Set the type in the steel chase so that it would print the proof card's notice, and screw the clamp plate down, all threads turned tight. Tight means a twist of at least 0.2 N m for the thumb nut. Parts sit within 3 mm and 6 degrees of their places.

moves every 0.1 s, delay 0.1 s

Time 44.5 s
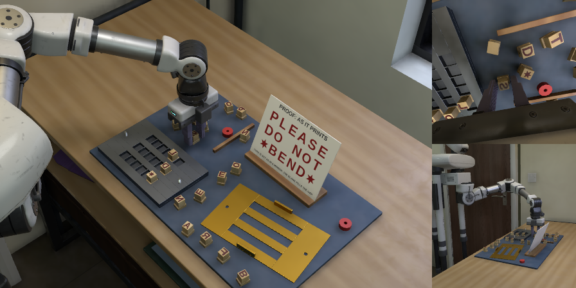C546 R489754502500600501574499567030e403671489

hold
hold
R500491500
R500483500
R500477500
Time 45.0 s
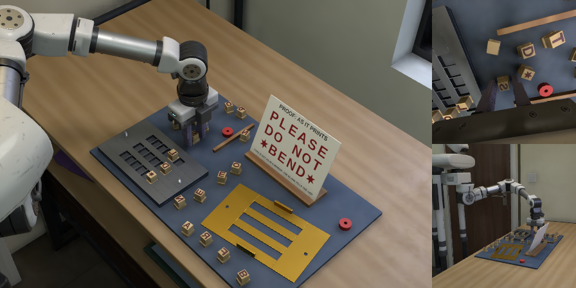C546 R489752502500600501575499567030e403670489

R500479500
R500489500
R500501500
R500507500
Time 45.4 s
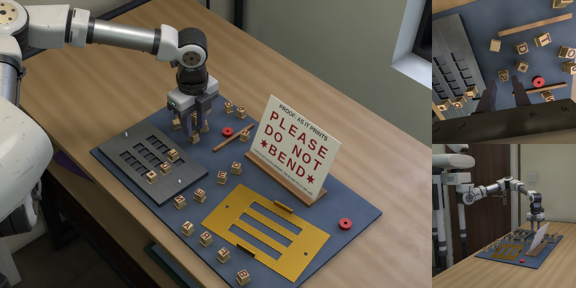C546 R489746502501600501575499567030e402668488

R500507500
R500504500
hold
hold
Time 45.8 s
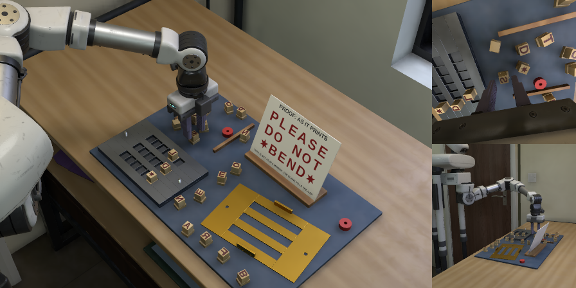C546 R489748502500600501575499567030e402668488

hold
R500506500
R500512501499501500500
R500514501
R500510501
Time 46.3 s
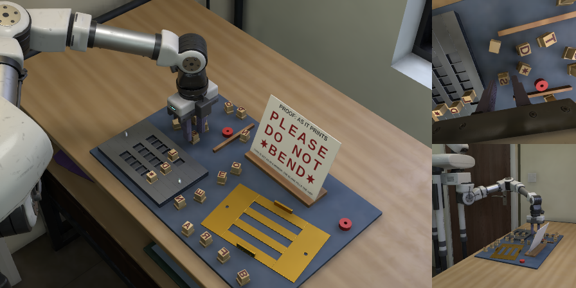C546 R489751502500600500575500566030e403671489

R500505500
hold
hold
R500500500500500500470
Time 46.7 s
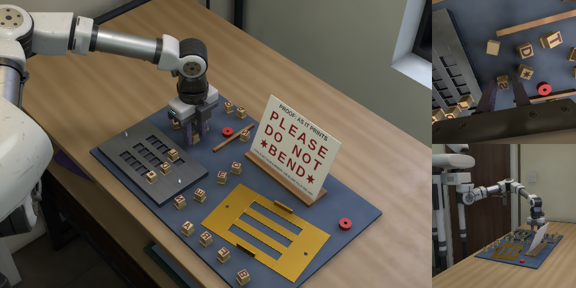C546 R489753502500600500575500566030e403671489

hold
hold
hold
hold
hold
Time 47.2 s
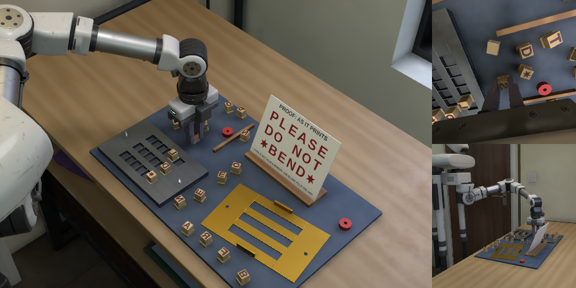C546 R489753502500600500575500566016e403671489

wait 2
R500490500e500499500
R499480500
R490474498
R478476495
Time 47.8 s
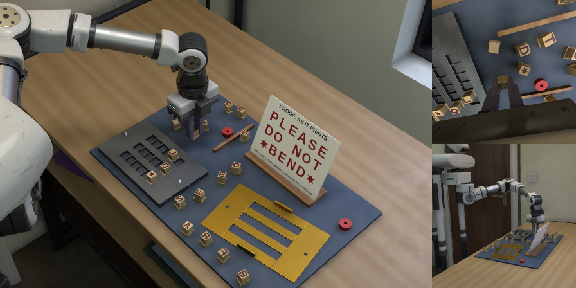C546 R489748502500600500575500566016e402670489

R462484492
R452494489500499500500
R455500490
R467502492499499500500
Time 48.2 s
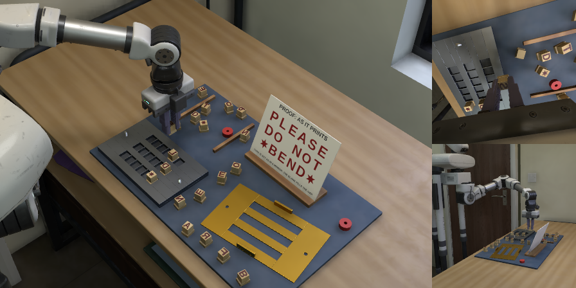C546 R471743498501600501574499567016e385664483

R484507496
R494514499
R500514500
R501510500
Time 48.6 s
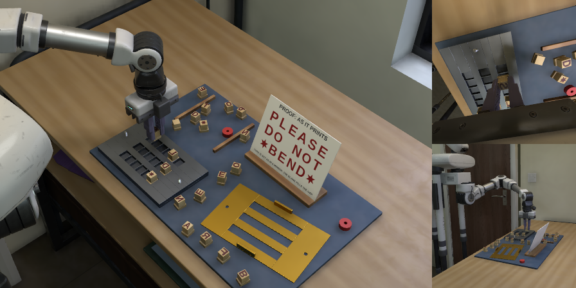C546 R467747498500600500574500567016e381665482

R501504500
R500502500
hold
hold
hold
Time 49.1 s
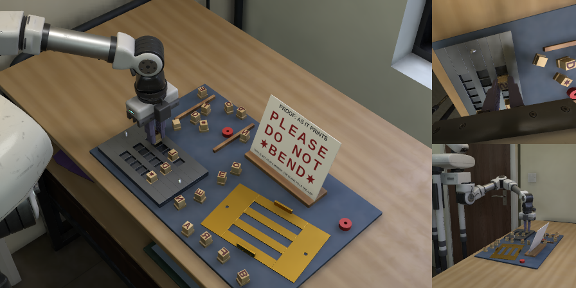C546 R467748498500600500574500567016e381666482

R500500499
R501500498
R501501498
R501503499
R500504500
R500505500
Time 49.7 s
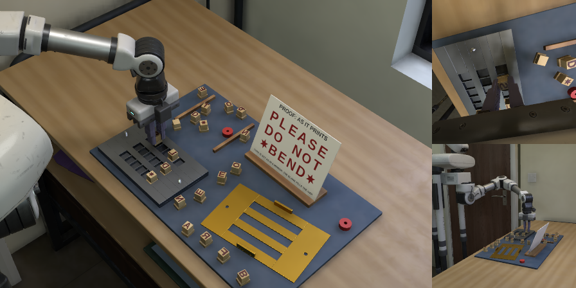C546 R468749497500600500574500567016e382666482

hold
hold
hold
R500500501
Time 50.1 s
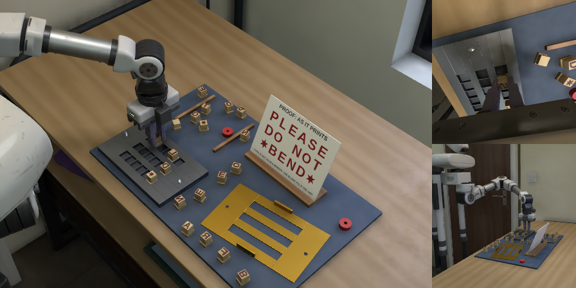C546 R468750497501600500574500567016e382667483

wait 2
R499500501
hold
R499500500
hold
R500500500
hold
R500501501
hold
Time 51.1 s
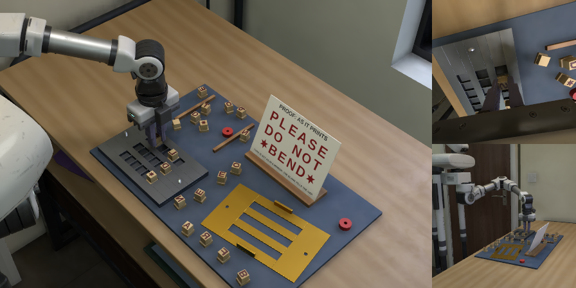C546 R468750497501600500574500567016e382667483

hold
hold
R499503500
R499505500500500500514
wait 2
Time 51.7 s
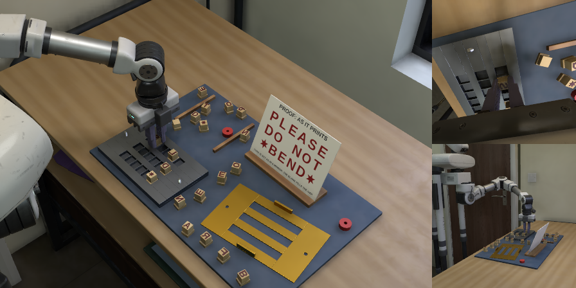C546 R468751497501600500574500567016e382667483

R500500501
hold
hold
hold
hold
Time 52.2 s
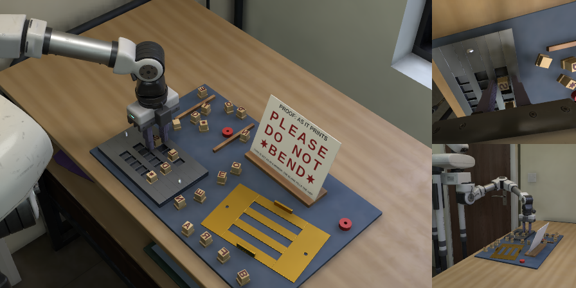C546 R468752497501600500574500567030e382668483

R500488500
R501477501500501500500
R507479504501505500500
R516492509500510500500
R530500517500519500500
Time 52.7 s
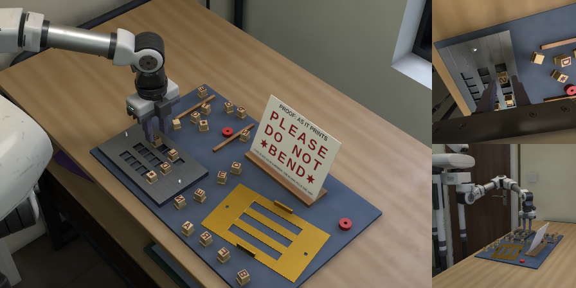C546 R468745498501600500576499565030e382664482

R541502523500526500500
R547501526501530500500
R547501526501529500500
R537503521501524500500
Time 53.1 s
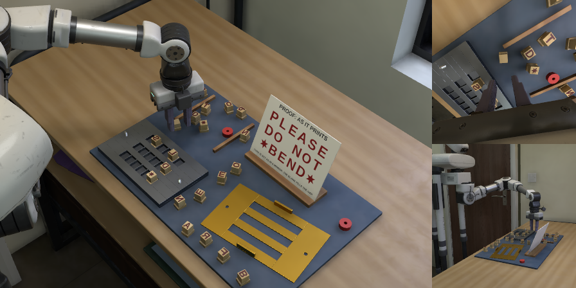C546 R485745507500600500594500533030e401670489

R526506515501516500500
R512508507500508500500
R505507503
hold
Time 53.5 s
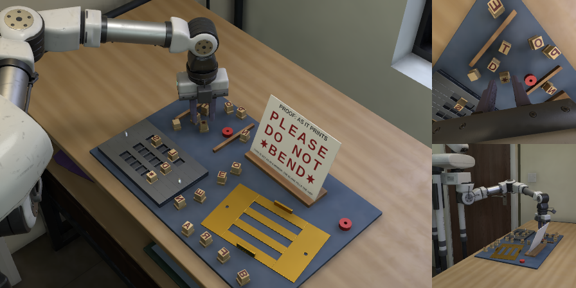C546 R495747512500600500599500514030e408673490

R500501500501500499500
hold
hold
hold
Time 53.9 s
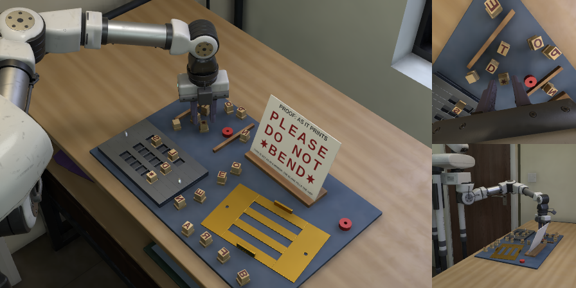C546 R495748512500600501599499514030e408674490

R500507499500498500500
R500513498500496500500
R500514498500496500500
R500509500
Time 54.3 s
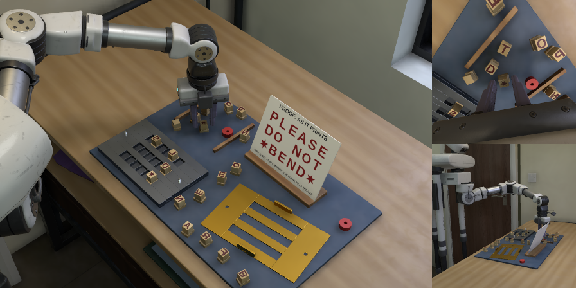C546 R495752511500600501598499517030e408675491

R500504500
hold
R500500500
R500500501500500500470
hold
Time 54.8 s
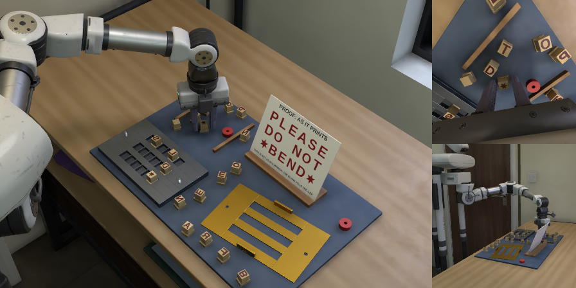C546 R495753511500600501598499518030e408676491

R500500500
hold
hold
hold
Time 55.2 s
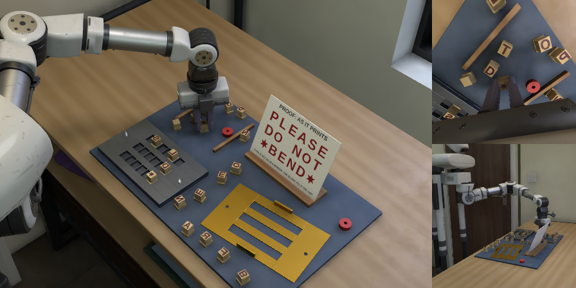C546 R495753512500600501598499518016e408676491

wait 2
R500490500
R498480499
R491474496500497500500e489488497
R480476490499493500500
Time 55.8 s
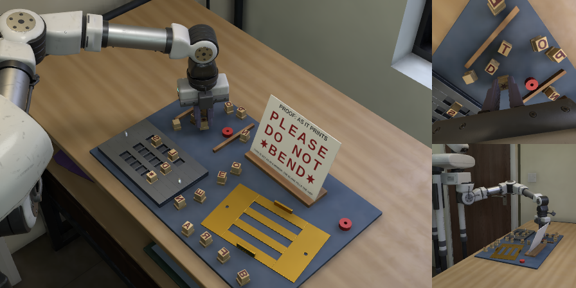C546 R494748511501600501598499518016e406673490

R464485481499487500500
R450493474500482500500
R442499469500479500500
R440500468499479500500
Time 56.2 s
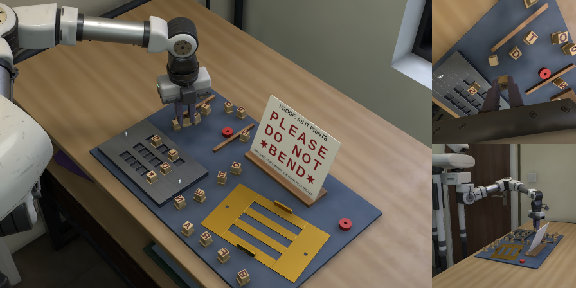C546 R479743504501600502593499537016e388666485

R441500467499479501500
R444500469499480501500e447488469
R455500475499483500500e460494473
R469502483499488500500
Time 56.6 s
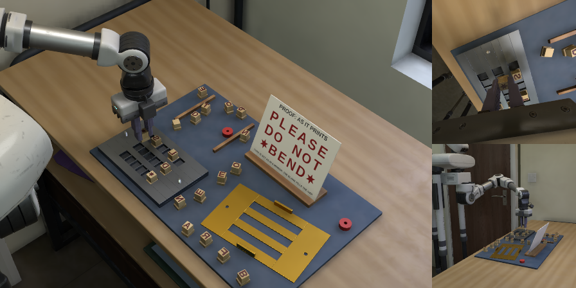C546 R456743491500600501579499561016e368662473

R485508492
R495514497
R500514500
R500510500
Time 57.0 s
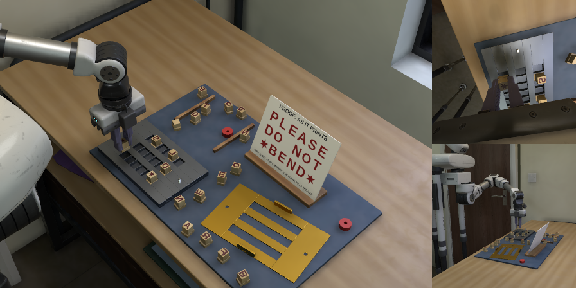C546 R450746488500600501574499567016e365663472

hold
hold
hold
R500502500
R500504500
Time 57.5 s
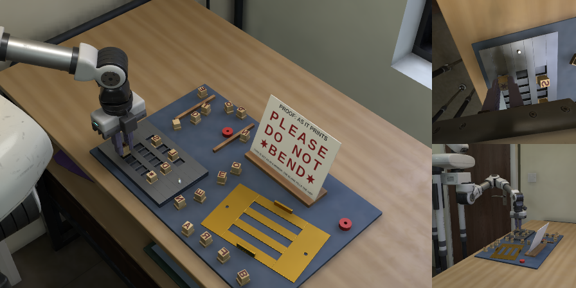C546 R450748488500600501575499567016e365663472

R500505500
R500505501
R500504501
hold
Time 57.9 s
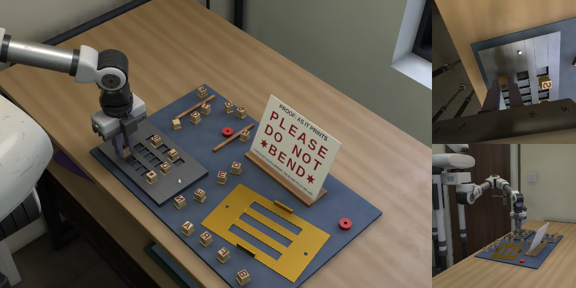C546 R450750488500600501575499567016e365664473

hold
hold
R500502500
R500504500501500500514
R500504500
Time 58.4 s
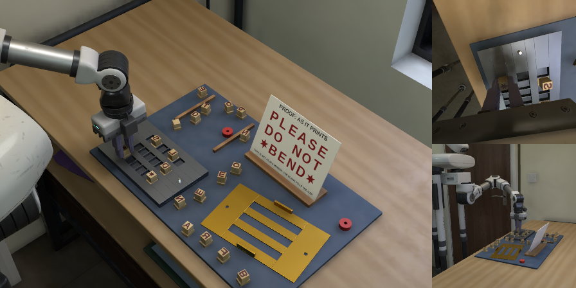C546 R450751488500600501575499567016e365665473

hold
hold
hold
hold
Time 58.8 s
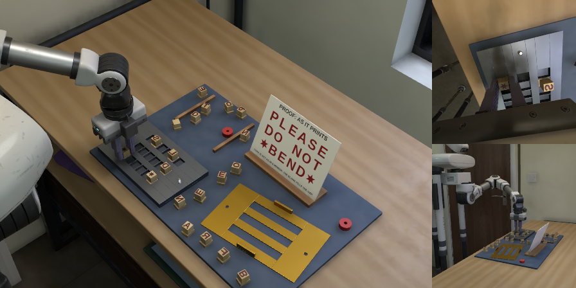C546 R450752488500600501575499567030e365665473

hold
hold
R499487500
R500477499
R506479494
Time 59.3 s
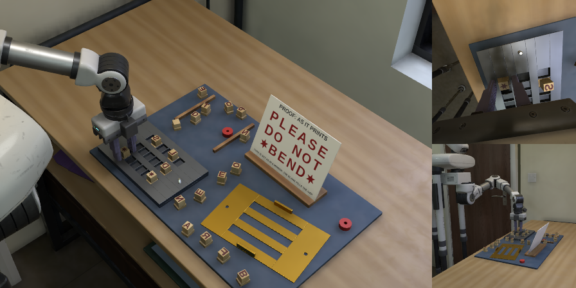C546 R450749488500600501575499567030e364662472

R515492485499501500500
R527499472499503500500
R536500462500504500500
R542499455500504500500
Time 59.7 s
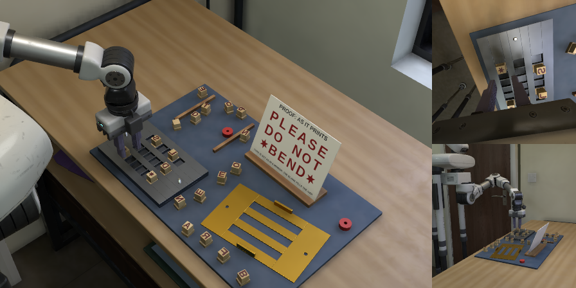C546 R455745483500600501576499565030e369661474

R544500454500504500500
R544500454500504500500e554501522
R541500456500504500500
R533503465499503500500
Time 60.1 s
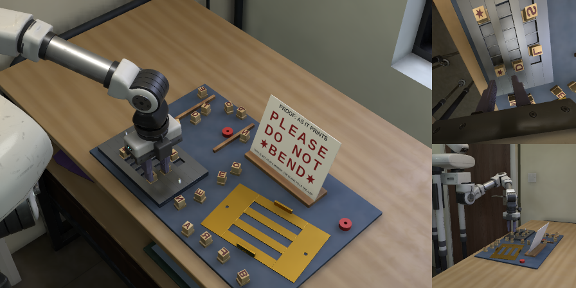C546 R474745462500600501580499560030e394660484

R522506477499502500500
R511508489
R504507496
hold
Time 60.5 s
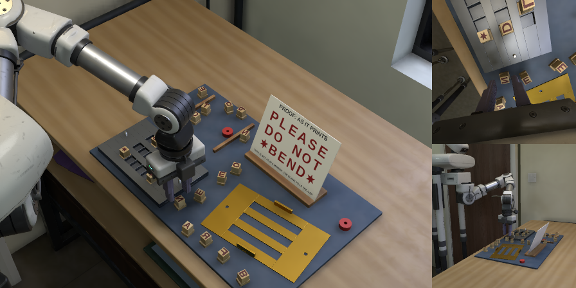C546 R482747454500600501581500558030e403661487

hold
hold
R500507500
R501513500
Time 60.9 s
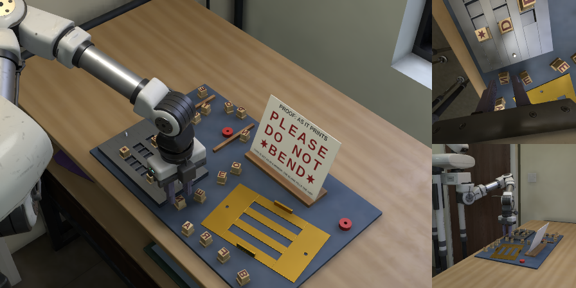C546 R483748454500600500581499558030e403662487

R501514500
R500510500
hold
R500502500
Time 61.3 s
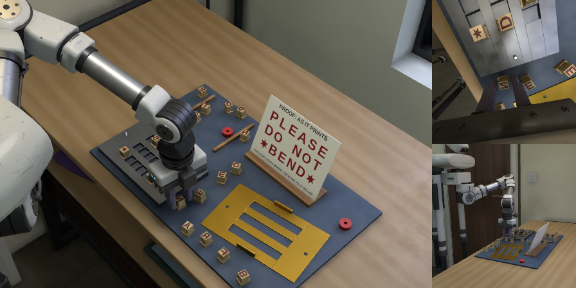C546 R483753454500600500581500559030e404664488

hold
R500500500500499500470
hold
hold
hold
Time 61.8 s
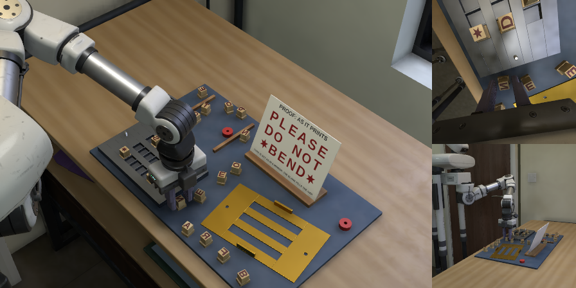C546 R483753454500600500581499559025e405664488

hold
hold
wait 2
R500490500
R499480501
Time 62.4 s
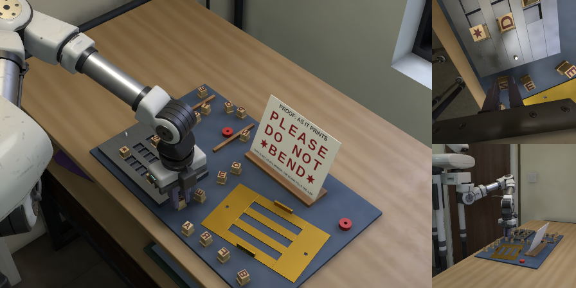C546 R483753454500600500581500559016e405664488

R495474509
R488476520500499500500
R479484538500497500500
R471494552500495500500
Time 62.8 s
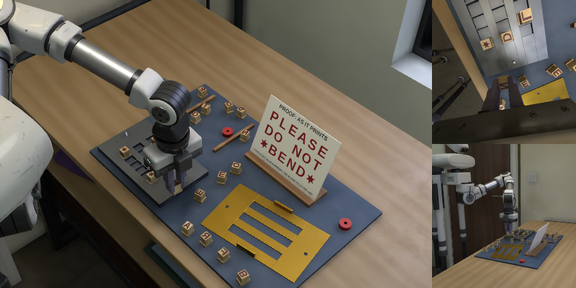C546 R480743459501600500580499560016e399659485

R466500559500494500500
R467501558500495500500e460508487
R473500546500496500500e471508490
R482502532
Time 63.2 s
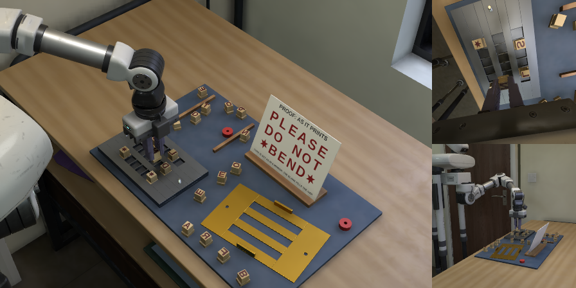C546 R466743483501600500575500566016e378661479

R491508516
R497514505
R500514500
R501510499
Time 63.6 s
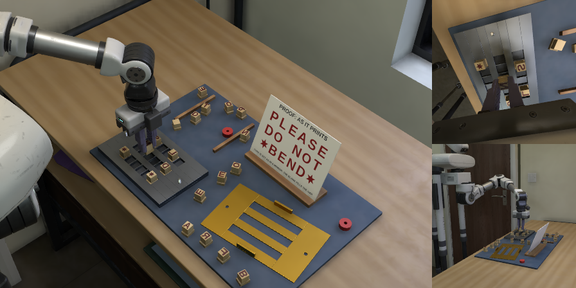C546 R463747487500600500575500566016e376664479

R501504500500499500500
hold
R500500500
hold
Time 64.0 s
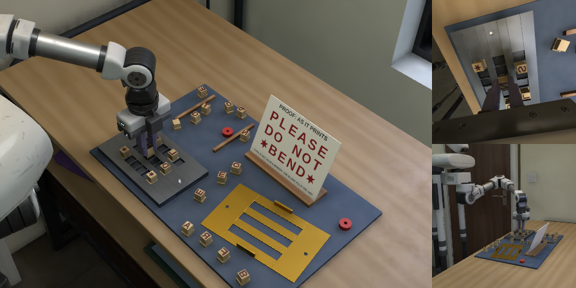C546 R463748487500600500574500567016e377664480

hold
R500501500
R500503500
R500505500
R500505500
R500504500
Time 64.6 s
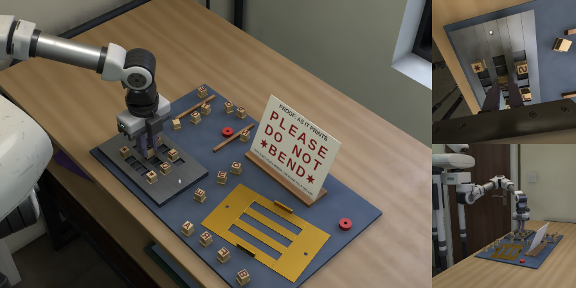C546 R463749487500600500574500567016e377665480

hold
hold
hold
R499502500
R499504500500500500514
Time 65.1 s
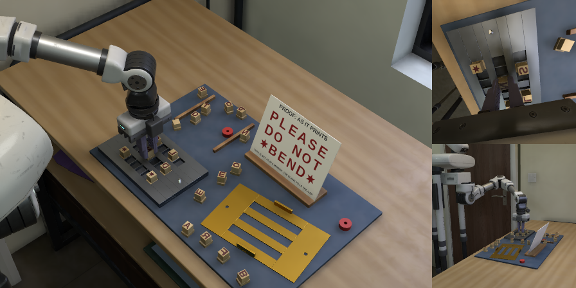C546 R464750487500600500574500567016e377665480

R500504500
hold
hold
hold
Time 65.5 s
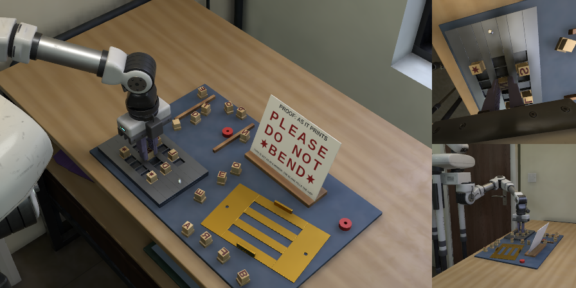C546 R463751487500600500574500567027e377666480

R500500500
hold
hold
R500488500
R501477501
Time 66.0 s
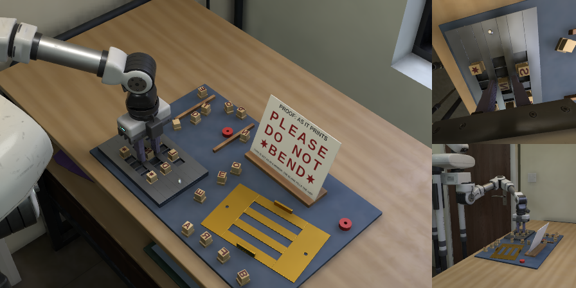C546 R464750487500600500574500567030e377665480

R506480508500498500500
R514492518500496501500
R526500533500493501500
R536501544500491500500
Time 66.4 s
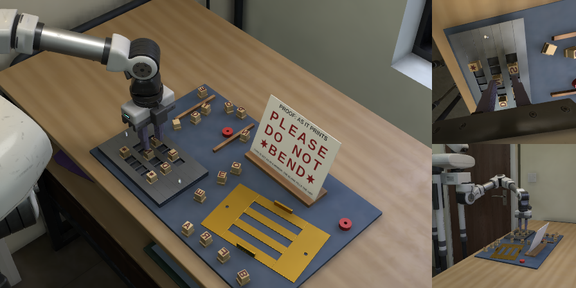C546 R469745494500600500571500571030e382663482

R541500552501489500500
R543501554501489500500
R543501554501488500500
R541502551501489500500
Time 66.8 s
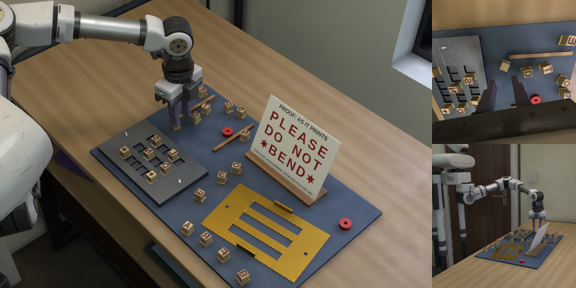C546 R483745512500600500561500579030e396667487

R532503541501491500500
R522507528501494500500
R511508514
R505507505
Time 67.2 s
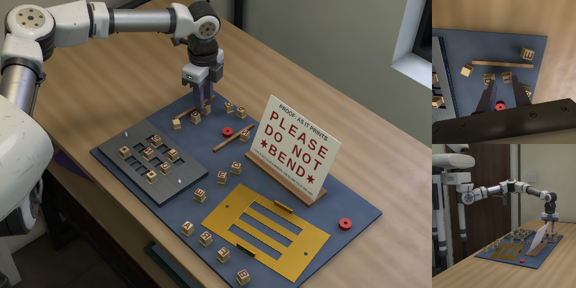C546 R495746526500600500552500586030e413672490

hold
hold
hold
R500507500
R500513500500501500500
